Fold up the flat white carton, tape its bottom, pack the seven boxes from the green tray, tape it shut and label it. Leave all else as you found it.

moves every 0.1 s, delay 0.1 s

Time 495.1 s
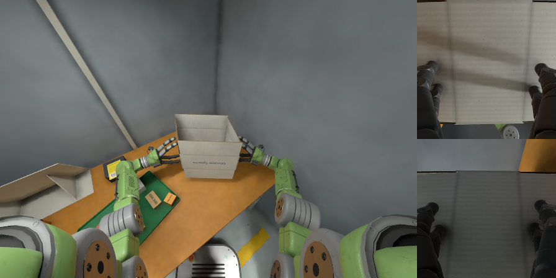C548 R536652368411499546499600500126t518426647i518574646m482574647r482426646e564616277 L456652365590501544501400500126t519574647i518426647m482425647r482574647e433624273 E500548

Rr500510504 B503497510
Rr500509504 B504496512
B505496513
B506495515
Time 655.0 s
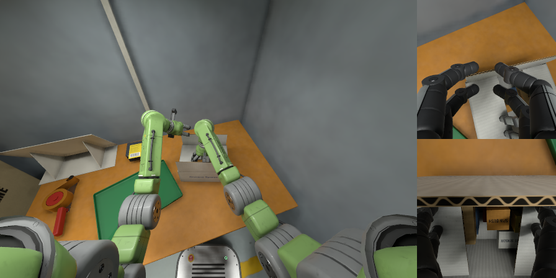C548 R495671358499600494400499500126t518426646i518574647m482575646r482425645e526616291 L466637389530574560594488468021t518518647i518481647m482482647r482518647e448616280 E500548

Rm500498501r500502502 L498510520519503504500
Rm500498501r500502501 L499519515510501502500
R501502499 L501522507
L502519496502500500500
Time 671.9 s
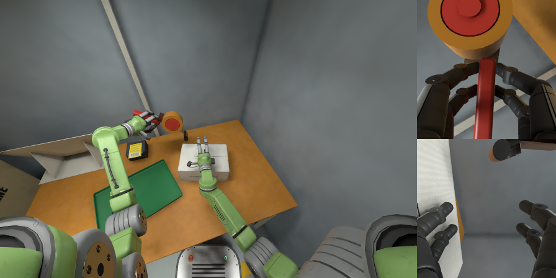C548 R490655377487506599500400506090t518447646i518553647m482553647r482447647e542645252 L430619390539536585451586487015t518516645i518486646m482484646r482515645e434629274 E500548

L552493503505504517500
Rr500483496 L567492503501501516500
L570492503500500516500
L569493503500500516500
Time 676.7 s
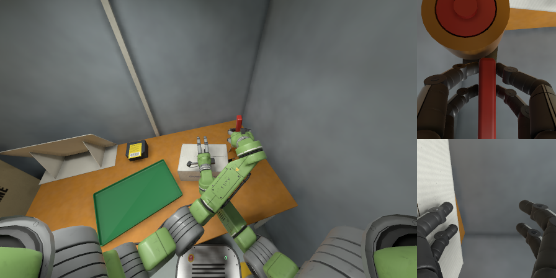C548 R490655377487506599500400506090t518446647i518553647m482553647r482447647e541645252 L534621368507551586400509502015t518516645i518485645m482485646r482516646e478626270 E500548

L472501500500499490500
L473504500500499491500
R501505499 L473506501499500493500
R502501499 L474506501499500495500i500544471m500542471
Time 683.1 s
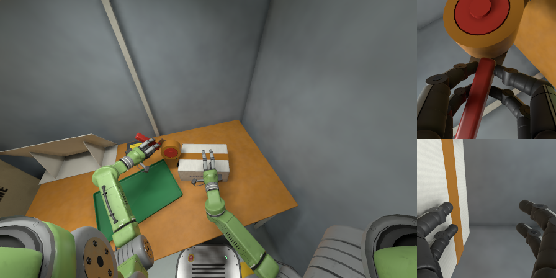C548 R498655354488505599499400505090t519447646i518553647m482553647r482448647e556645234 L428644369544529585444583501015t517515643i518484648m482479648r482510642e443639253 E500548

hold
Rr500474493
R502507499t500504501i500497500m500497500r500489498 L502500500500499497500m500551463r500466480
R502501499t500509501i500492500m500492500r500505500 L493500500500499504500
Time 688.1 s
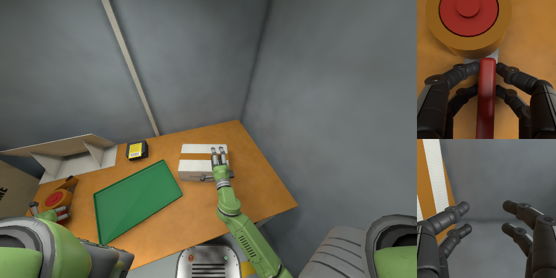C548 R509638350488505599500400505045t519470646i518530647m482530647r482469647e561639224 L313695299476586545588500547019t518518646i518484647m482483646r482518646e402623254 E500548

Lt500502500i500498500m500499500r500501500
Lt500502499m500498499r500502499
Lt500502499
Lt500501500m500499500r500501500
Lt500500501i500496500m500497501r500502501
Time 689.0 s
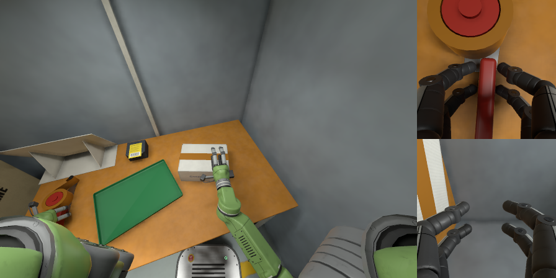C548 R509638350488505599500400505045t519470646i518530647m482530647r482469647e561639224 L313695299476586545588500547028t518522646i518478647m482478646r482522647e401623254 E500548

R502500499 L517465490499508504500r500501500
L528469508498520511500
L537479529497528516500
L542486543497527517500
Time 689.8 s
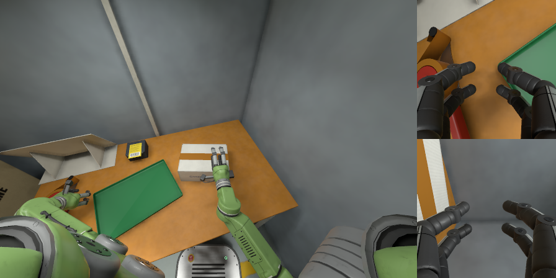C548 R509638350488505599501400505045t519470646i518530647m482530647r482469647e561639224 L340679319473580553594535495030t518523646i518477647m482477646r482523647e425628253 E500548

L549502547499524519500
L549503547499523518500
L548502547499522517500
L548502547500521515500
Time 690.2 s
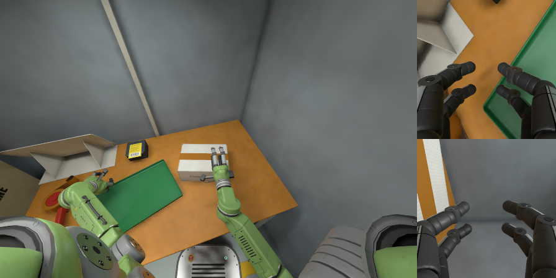C548 R509638350488505599501400505045t519470646i518530647m482530647r482469647e560639224 L360680340471574560574557465030t518523646i518477647m482477646r482523647e436633253 E500548

L547501547501520513500
L546500547501520513500
L541500542501523516500
L530500530502526521500
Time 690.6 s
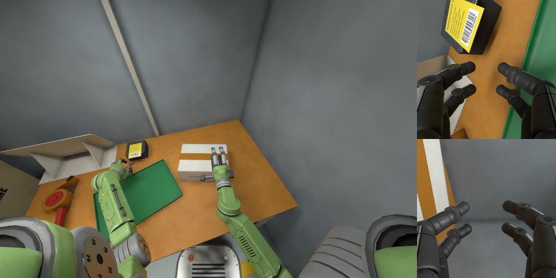C548 R509638350488505599501400505045t519470646i518530647m482530647r482469647e560639224 L379680359475569568547570447030t518523646i518477647m482477646r482523647e441635254 E500548

L518500517503523520500
L507499507502513512500
hold
hold
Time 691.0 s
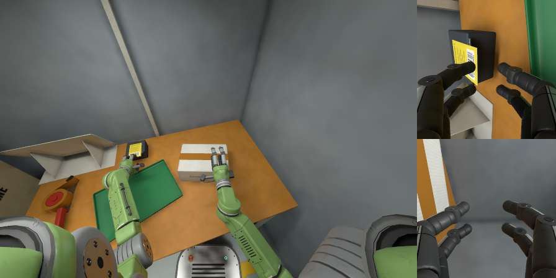C548 R509638350488505599501400505045t519470646i518530647m482530647r482469647e560639224 L386680366479562576516579440030t518523646i518477647m482477646r482523647e442637254 E500548

L500500498
Re500494500 L499501504e497492505
L495504514e491492514
L493505522500501500500
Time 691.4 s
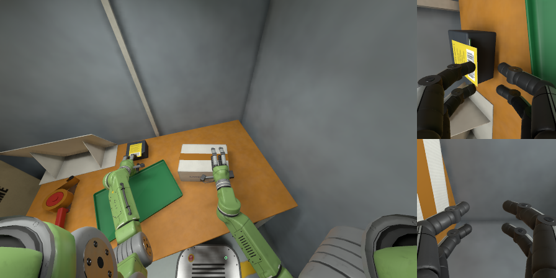C548 R509640350488505599501400505045t519470646i518530647m482530647r482469647e560640224 L386682368479562576516579441030t518523646i518477647m482477646r482523647e441638255 E500548

L494506520
L495501518
L496501515
L498499511
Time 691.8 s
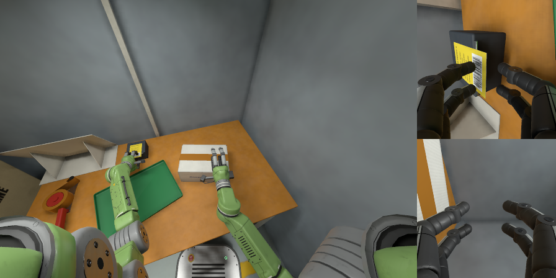C548 R509640350488505599500400505045t519470646i518530647m482530647r482469647e561639224 L383685376480562576515579440030t518523646i518477647m482477646r482523647e437636263 E500548

hold
hold
hold
hold
hold
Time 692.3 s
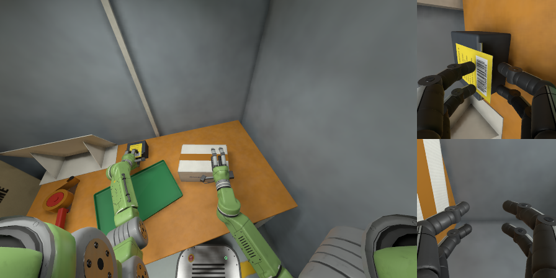C548 R509640350488505599501400505045t519470646i518530647m482530647r482469647e560639224 L383685379480562576515579440030t518523646i518477647m482477646r482523647e435636265 E500548

hold
L500499498
hold
L500498498
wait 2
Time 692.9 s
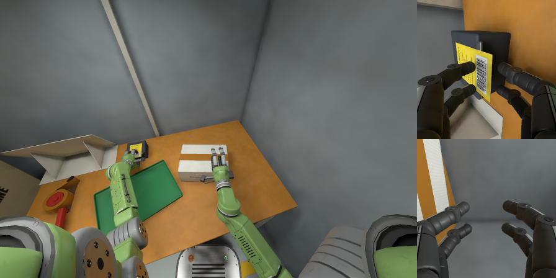C548 R509640350488505599501400505045t519470646i518530647m482530647r482469647e560639224 L383684378480562576515579440030t518523646i518477647m482477646r482523647e435636265 E500548

Rt500502500i500497500m500498500r500502500 L500499500t500498500i500503500m500502500r500497500
Rt500505500i500495500m500495500r500505500 L500499501t500496500i500506500m500504500r500494500
Ri500495500 L500499501t500496500m500504500
Rt500504500i500495500m500495500r500505500 Lt500496500i500506500m500505500r500494500
Rt500501500m500498500r500502500 Lt500496500i500506500m500504500r500494500
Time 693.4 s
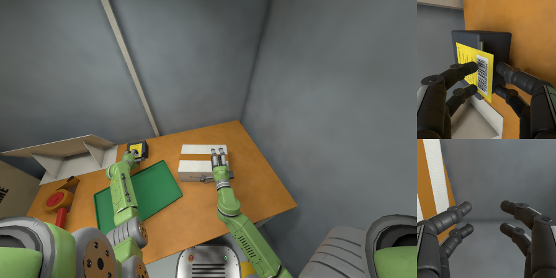C548 R509640350488505599501400505037t519474646i518526647m482527647r482473647e560639224 L382684379480562576515579440022t518519646i518481647m482480646r482519647e435636266 E500548

Rt500505499i500492498m500493498r500507498 Lt500496500i500506500m500504500r500494500
Rt500501500i500498500m500498500r500501500 Lt500496500i500506499m500505500r500494499
Rt500504499i500494498m500494498r500506498 Lt500496500i500506499r500494499
Rt500500501i500503501m500501501r500499501 L501495498t500496500i500506500m500505500r500495500
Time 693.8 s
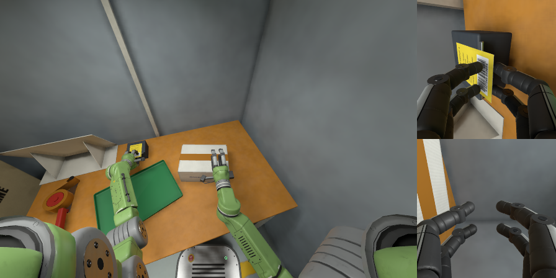C548 R509640350488505599501400505027t519477646i518520646m482522646r482478646e560639224 L382684379480562576515579440011t518515646i518488647m482484646r482512647e435636266 E500548

L501491497t500496500m500505500r500496500
Rt500499501 L502486495t500496500i500504500m500505500r500496500
L502482493t500496500i500504500m500505500r500496500
Rm500501500 L503476491t500496500m500505500
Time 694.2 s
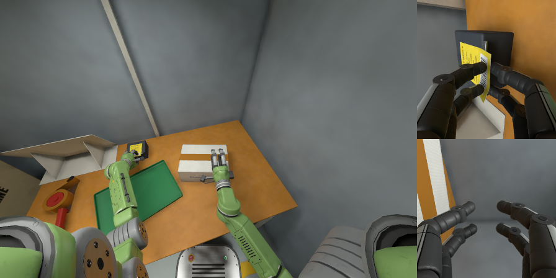C548 R509640349488505599501400505029t519477647i518523647m482522647r482478646e561639224 L383681378480562576515579440001t518510646i518493647m482490647r482508647e436635264 E500548

L504472487t500499500i500501500m500503500r500499500
L505467486t500497498i500506497m500505497r500494497
R501499499499500498500 L504465487t500494497i500512494m500510495r500489494
R501499499495499487500 L503468492t500491495i500514492m500513493r500486492
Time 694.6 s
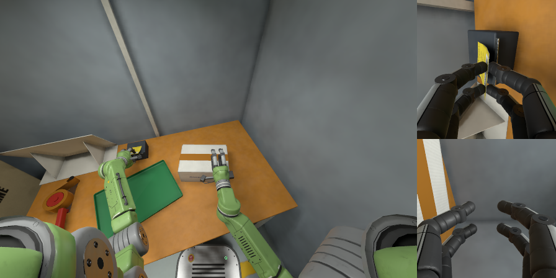C548 R509640349488505599501400505030t519477647i518523647m482523647r482477646e560639224 L384670373480562576515579440000t518508647i518494647m482492647r482506647e438634261 E500548

R500498500490498475500 L501472497i500513493r500487494
R500498500487496467500 L501477499t500492496m500512494
R500498500486493463500 L501479500500501500500
R500499502486490461500e489487513 L509483501497508502500
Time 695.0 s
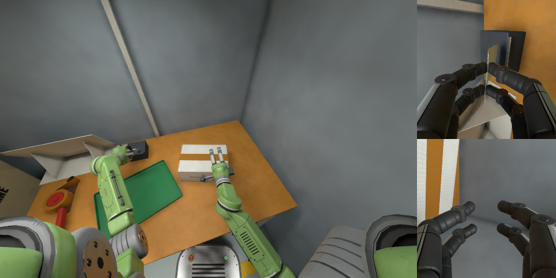C548 R509640350489520597471406516030t519477647i518523647m482523647r482477646e559634225 L384658371480562576515579440000t518507646i518495646m482493646r482505646e438631260 E500548

R500501505485488461500 L519484502494516504500
R500504510486486462500 L537485505492523504500
R501509514487485464500 L552486507492526504500
R501510517488485468500 L561487507494528504500
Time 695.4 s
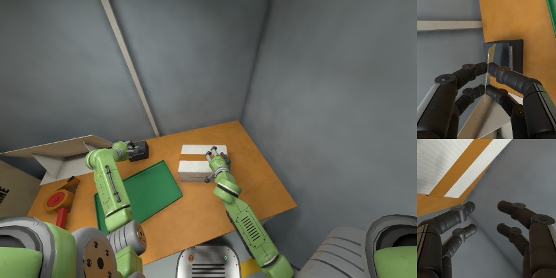C548 R509642352492545589423440524030t519477647i518523647m482523647r482477646e554630233 L393653373492566574500575433000t518507646i518495646m482493646r482505646e437628262 E500548

R502510518489485471500 L564488506494528504500
R502509518488483472500 L565487505494527504500e504494513
R503507517486480472500 L565485503494527504500
R502504516484477472500 L565484500493526504500
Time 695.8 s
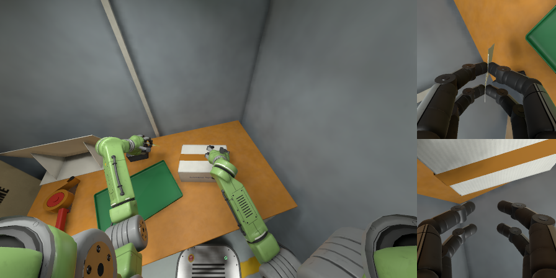C548 R510647359497562578402482510030t519477647i518523647m482523647r482477646e547627244 L419648375514573567469567433000t518507646i518495646m482493646r482504646e439625266 E500548

R503502515482475471500 L564483499492525504500
R504501515481474473500 L564485499493524503500
R505501516480472475500 L565489501493524502500
R507504517480471479500 L566496504494522500500
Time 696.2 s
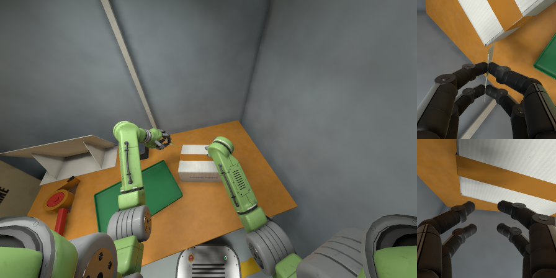C548 R511649365501578562404517480030t519477647i518523647m482523647r482477646e540621261 L442642374529580553445559441000t518507646i518496646m482493646r482504646e442620272 E500548

R510507519481472484500 L566502508496521499500
R513510521481471488500 L566508510497520497500
R513510522482470490500 L563509512498520496500
R511508520482467492500 L552509511498524493500
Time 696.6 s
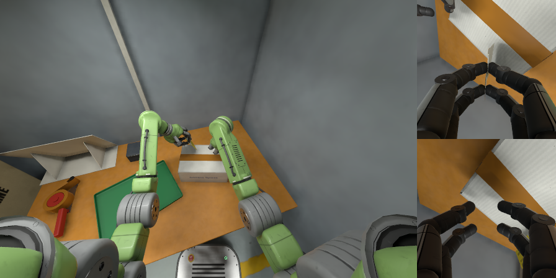C548 R514652372504592539428529437030t519477647i518523647m482523647r482477646e536612279 L470642376542583536428555457000t518507646i518496646m482493646r482504646e448615282 E500548

R508506516481464493500 L537507509499529490500
R504502509481461493500 L519505505500532487500
R501499503483463494500 L505502503500532486500
R499497500490477497500 L498499500500521490500
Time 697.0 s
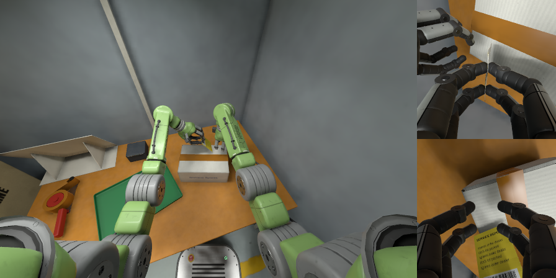C548 R518656379502600509478509403030t519477647i518523647m482523647r482477646e534602298 L490646379563577511424564488000t518507646i518496646m482493646r482504646e449610296 E500548

R500497499496492499500 L498497499500508495500
R501498497
hold
hold
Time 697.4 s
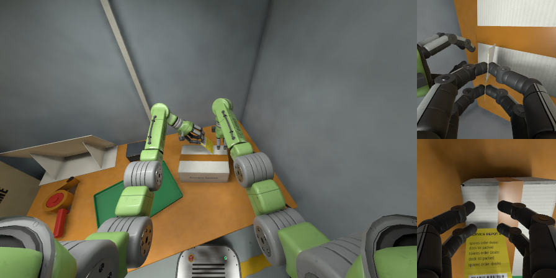C548 R518656379504600499498500400030t519477647i518523647m482523647r482477646e533597303 L490645379571571498429571501000t518507646i518496646m482493646r482504646e448605302 E500548

L501500499
hold
hold
R500500499
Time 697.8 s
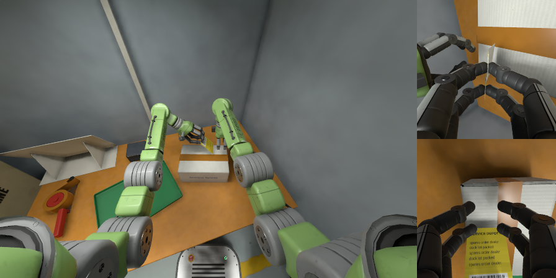C548 R518656379504600500498500400030t519477647i518523647m482523647r482477646e533598304 L490646379571571498429571501000t518507646i518496646m482493646r482504646e447605303 E500548

hold
hold
hold
R500502497 L502509498
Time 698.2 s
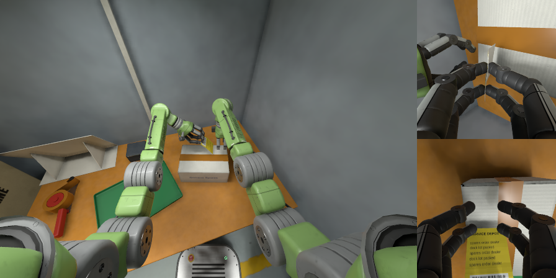C548 R518656379504600500498500400030t519477647i518523647m482523647r482477646e533598304 L490646379571571498429571501000t518507646i518496646m482493646r482504646e447606303 E500548

R498504497500499500500 L503520498
R495506497 L500525498
R493507498501500499500 L496522498
R489511498 L491521498
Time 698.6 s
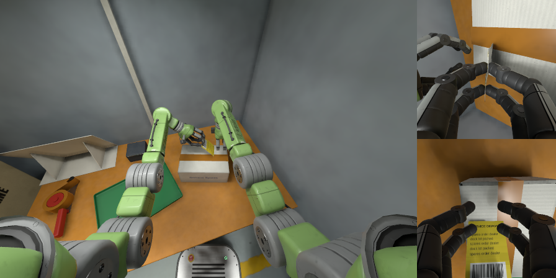C548 R517658379504600500499500400030t519477647i518523647m482523647r482477646e533599303 L490652379571571498429571501000t518507646i518496646m482493646r482504646e448608303 E500548

R485513498 L488520498
R484516498 L488519499501500502500
R485518499 L490519499501500504500
R489517499 L494514499500499504500
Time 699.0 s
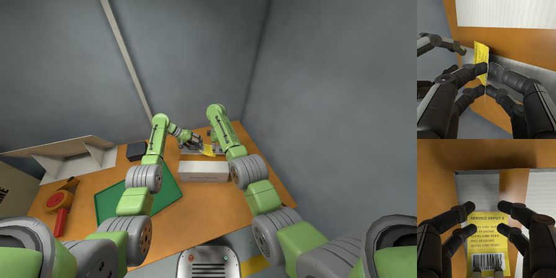C548 R511663379505600500498500400030t519477647i518523647m482523647r482477646e530601304 L486661379570571498429570501000t518507646i518496646m482493646r482504646e446611303 E500548

R494515499 L497507499500499503500
R497515498 L500502498500500502500
R499513498
R500512497
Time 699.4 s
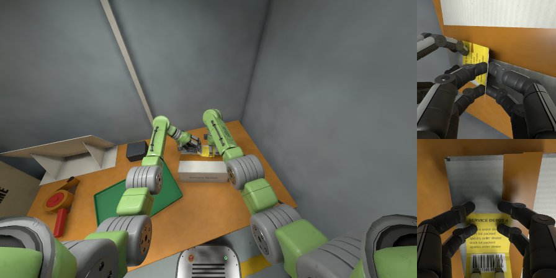C548 R508670379505600501498501400030t519477647i518523647m482523646r482478646e528602304 L484666379567574499426567501000t518507646i518495646m482493646r482505646e446612302 E500548

hold
Rr500498502
Rm500499502 L500501500
Rr500497503
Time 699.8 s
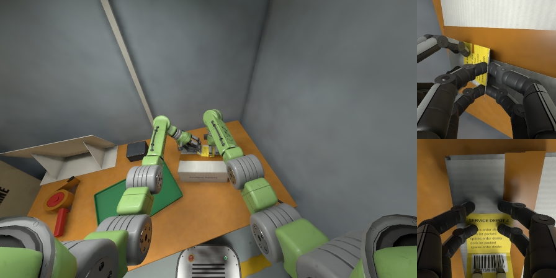C548 R508670380504600502499502400030t519477647i518523647m482524645r482479645e528603306 L484665380567574499426567501000t518507646i518495646m482493646r482505646e446612304 E500548

R500511496499500499500r500496503
hold
Rm500499502r500495502 L500499499t500495498i500509496m500509496r500490495
L498493499t500498500i500503499m500503499r500497499
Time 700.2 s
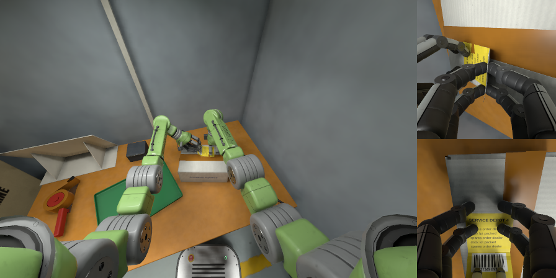C548 R508670380504600501499501400030t519477647i518523647m482523646r482479646e528603306 L484665380567574499426567501000t518507645i518495646m482493646r482505646e446612304 E500548

L496487500t500501500i500499500m500499500r500501500
Rm500499502r500494502 L493486500t500501500i500499500r500501500
L490489500t500502500i500498500m500498500r500502500
L486491500t500502499i500497500m500497500r500502499
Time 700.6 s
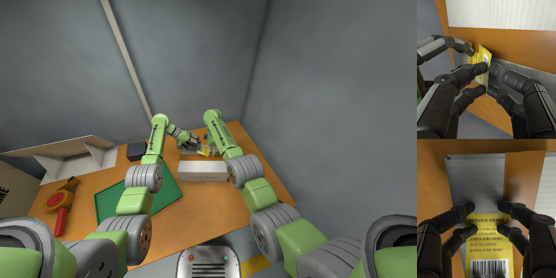C548 R507670380503600501499501400030t519477647i518523647m482523646r482478646e528603306 L483662380567574498426567501000t518509647i518494646m482492646r482507647e445611304 E500548

Rr500495502 L483492501t500505499i500492500m500494500r500506499
Rm500505503 L483494500t500512499i500487500m500488500r500514498
Rm500506502r500493503 L484494500t500518498i500482500m500484500r500520497
Rm500507503 L487493501t501523497i500480500m500481500r500524495
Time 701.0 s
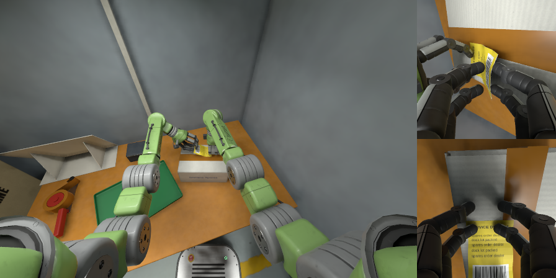C548 R506670380502600502499502400030t519477647i518523647m482518646r482478646e528603305 L479661379567574498426567501013t518517647i518488646m482487646r482515648e444610303 E500548

Rm500509503 Lt501527496i500480500m500480500r500527495
Lt501522499i500481500m500480501r500531494
Rm500510502r500494503 Lt500513501i500482500m500482500r500518500
Rm500511502 Lt500502502m500488500r500505502
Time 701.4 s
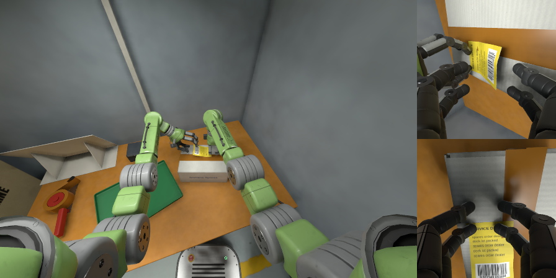C548 R507670380503600502498502400030t519477647i518523647m482518646r482477646e528603305 L476659380567574499426567501065t519546644i518465647m482464646r482544644e443609304 E500548

Rm500512502 Lr500497504
Rm500512502
Rm500512502 L503501501t500499501
Rm500512503 Li500499500
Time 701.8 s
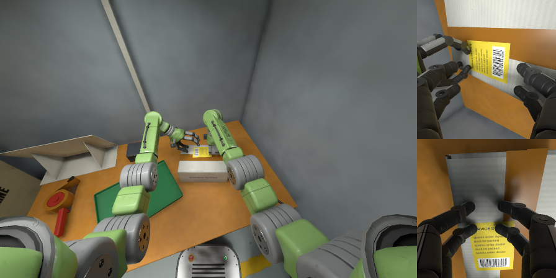C548 R507670380503600503499503400030t519477647i518523647m482520646r482478646e528603305 L476659380567574499426567501080t519548646i518453647m482453646r482550646e442609304 E500548

Rm500513503 Lr500499500
Rr500492503
Rm500514503
R503510494 L499499500
R501504494m500515503 L489498500
R496498493r500491503 L477497500500499499500
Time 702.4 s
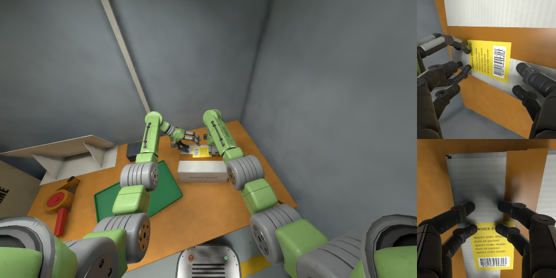C548 R507670380503600503498503400030t519477647i518523647m482520646r482478646e528603305 L476659380567574499426567501080t519548647i518452647m482453646r482548647e443609304 E500548

R488494493m500516503 L469495500500499497500
R480493493 L467492499501500496500
R474496494499499499500m500508500r500499500 L468491498501500496500
R473499495m500501499r500505498 L473492497500500497500
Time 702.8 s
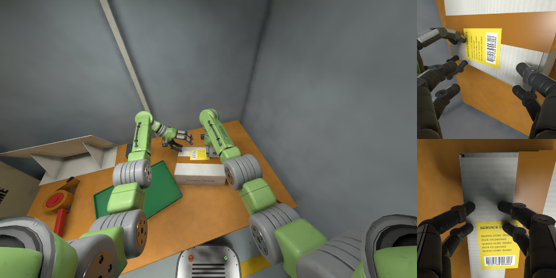C548 R502669378505600501499501400030t519477647i518523647m482534649r482470649e525601304 L464658380570572499428570501080t519548647i518452647m482453646r482548647e436607304 E500548

R482504497m500498499r500507498 L485495498500500498500
R494509498m500491498r500505498
R500509498m500489499 L502500499
R500507498m500487499
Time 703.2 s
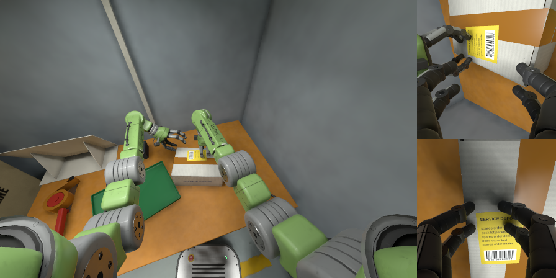C548 R495669378505600500500500400030t519477647i518523647m482534648r482476647e522599306 L458656380572569499431572501080t519548647i518452647m482453646r482548647e433605306 E500548

R495500499m500486499
R488495500m500485499
R480495499e489496501
R477497497m500499500
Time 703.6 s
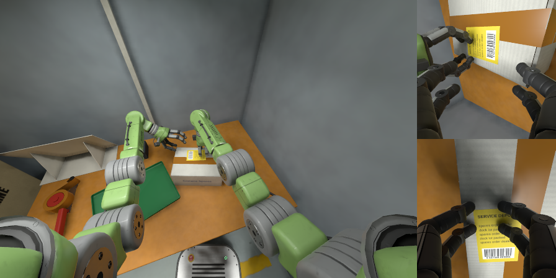C548 R492669377505600499500499400030t519477647i518523647m482522647r482477647e519598307 L457656381572570499430572501080t519548647i518452647m482453646r482548647e432605306 E500548

R484504496m500503500
R493507498m500505501
R500507498m500503500
R501506497m500503501
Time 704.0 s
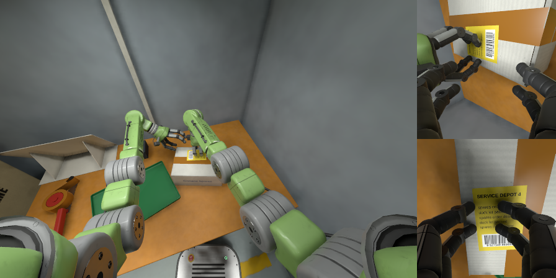C548 R486669377506600500499500400030t519477647i518523647m482520646r482477646e516596308 L458655380572570500430572501080t519548647i518452647m482453646r482548647e433604305 E500548

hold
hold
Rm500504502
Rm500504502
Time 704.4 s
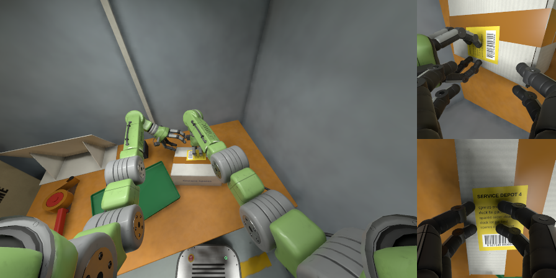C548 R485669378505600501499501400030t519477647i518523647m482521645r482478646e515596308 L457655381572570499430572501080t519548647i518452647m482453646r482548647e432604306 E500548

Rr500499501
Rm500505502
L500499499
L498498498
Rm500506503
hold
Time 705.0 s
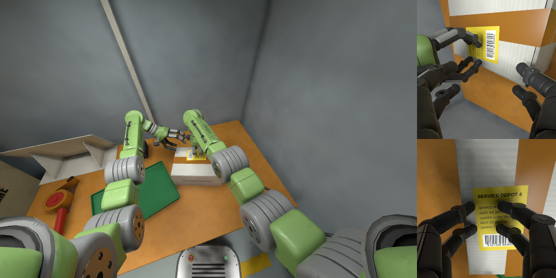C548 R485669378504600501499501400030t519477647i518523647m482521646r482478646e515596308 L457655380572570499430572501080t519548647i518452647m482453646r482548647e432604306 E500548

Rr500498502
Rm500507503
R501505497r500498501 L499498499
R501500497 L491494498
R501495496m500508503r500497501 L483489497
